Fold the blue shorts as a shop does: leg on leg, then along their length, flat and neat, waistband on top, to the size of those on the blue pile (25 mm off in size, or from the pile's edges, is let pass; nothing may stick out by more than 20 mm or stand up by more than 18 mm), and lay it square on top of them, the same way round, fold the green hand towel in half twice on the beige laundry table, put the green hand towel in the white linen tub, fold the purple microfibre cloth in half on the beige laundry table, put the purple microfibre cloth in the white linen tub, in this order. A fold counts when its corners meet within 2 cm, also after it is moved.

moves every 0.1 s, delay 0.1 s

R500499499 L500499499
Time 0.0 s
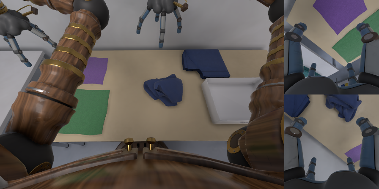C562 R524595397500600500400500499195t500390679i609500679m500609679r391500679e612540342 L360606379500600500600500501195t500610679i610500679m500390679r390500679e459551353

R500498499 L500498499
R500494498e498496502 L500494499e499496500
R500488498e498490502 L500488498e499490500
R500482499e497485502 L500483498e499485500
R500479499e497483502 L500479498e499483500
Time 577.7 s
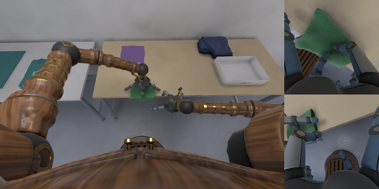C562 R549711345479584551537555425091t500445679i646500657m500555679r354500657e653607282 L502715374501600501503499600026t500522679i646500658m500476679r355500658e416590350

L497486498503499499500t500503500m500497500
L497488497503498499500t500503500m500499499
L496491497503498499500t500502500
L494494496504498499500t500503499m500498499
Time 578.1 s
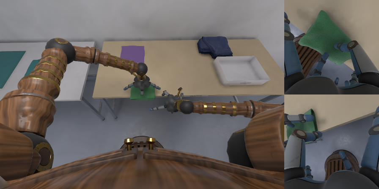C562 R549711345479584551537555425091t500445679i646500657m500555679r354500657e654607282 L501710373502600505500495600035t500527679i646500658m500472679r355500658e412587350

L492495495505497499500m500499500
L490495494506496499500t500504500m500496500
L488495493506496499500m500497500e489494498
L487495492507497499500t500505500m500494500e488496497
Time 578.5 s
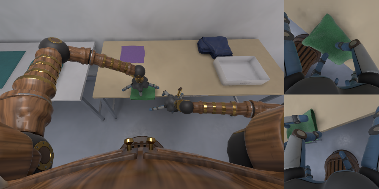C562 R549711345479584551537555425091t500445679i646500657m500555679r354500657e654607282 L497708372503599513495487599041t500531679i646500658m500470679r355500658e407586349

L486496491507497499500t500502500m500497500
L485497490506496499500t500505500m500494500
L484498489507496499500t500502500m500497500
L484498489507496500500t500506500m500494500
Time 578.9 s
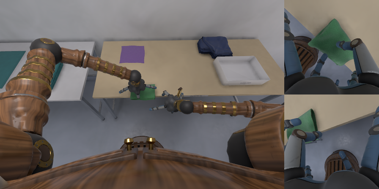C562 R549711345479584551537555425091t500445679i646500657m500555679r354500657e654607282 L491707369504597524489477597052t500536679i646500658m500464679r355500658e400585347

L486498489507496499500t500502500m500498500
L489499489507496499500t500507500m500493500
L491499489508496499500t500502500m500497500
L495500489508496500500t500507500m500493500
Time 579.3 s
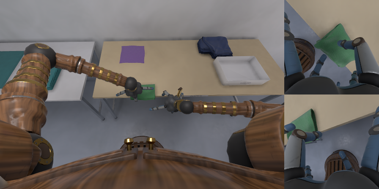C562 R549711345479584551537555425091t500445679i646500657m500555679r354500657e654607282 L486706365504594534483467593063t500541679i646500658m500459679r355500658e393588343

L498501489508496500500t500502500m500498500
L500503487507496500500t500506500m500494500
L499504487508496501500t500502500m500497500
L500506486508496501500t500505500m500494500
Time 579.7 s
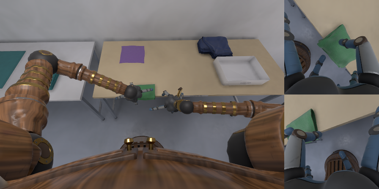C562 R549711345479584551537555425091t500445679i646500657m500555679r354500657e654607282 L485707360502589545477457587073t500547679i646500658m500454679r355500658e392595341

L500507487508496500500t500502500m500498500
L500508488507496500500t500505500m500495500
L499509489507497501500t500502500m500498500
L499509491507497501500t500505500m500495500
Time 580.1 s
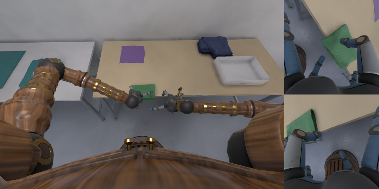C562 R549711345479584551537555425091t500445679i646500657m500555679r354500657e654607283 L485710356498584555472447580083t500551679i646500658m500449679r355500658e395604339

L499509493506497501500t500502500m500498500
L499509496505497500500t500503500m500496500
L498510498504498500500t500502500m500498500
L497510502
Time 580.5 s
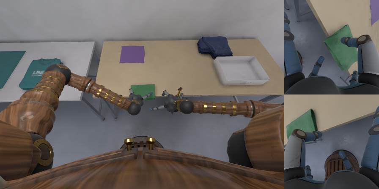C562 R549711345479584551537555425091t500445679i646500657m500555679r354500657e654607283 L485714354496579561469440574090t500555679i646500658m500445679r355500658e399611337

L496511506
L496511507
L495511508
L496510508
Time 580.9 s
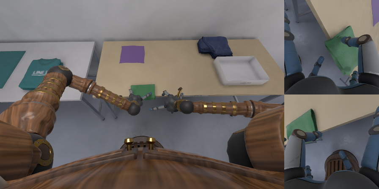C562 R549711345479584551537555425091t500445679i646500657m500555679r354500657e654607283 L484719357495578562469439573092t500556679i646500658m500445679r355500658e400613336

L496508506
L497504503
hold
hold
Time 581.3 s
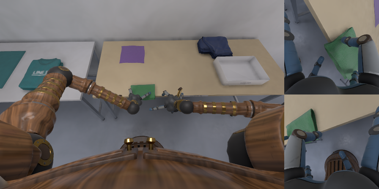C562 R549711345479584551537555425091t500445679i646500657m500555679r354500657e654607283 L483722359495578562469440573092t500556679i646500658m500445679r355500658e399613335

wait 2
L498501502t500502500m500497500
L496502506
L494503510t500505500m500495500
L493504512t500502500m500498500
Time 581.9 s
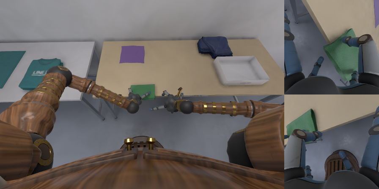C562 R549711345479584551537555425091t500445679i646500657m500555679r354500657e654607283 L482723361495578562469439573096t500558679i646500658m500442679r355500658e399613335

L492503513t500505500m500495500
L491501514t500502500m500498500e497491503
L492500514t500504500m500495500
L493500513t500501500m500498500
